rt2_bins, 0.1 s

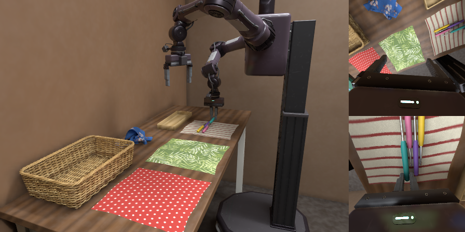R 307 -77 45, -1 1 -100, 100 -8 -1, 14. L 404 280 312, 0 0 -100, -57 -82 0, 110. Base. Camera 49 1356 489, 32 -90 -29, -95 -33 -3

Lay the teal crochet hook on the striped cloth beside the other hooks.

0 128 128 125 128 128 128 232 128 128 128 128 128 128 0 128 128 128
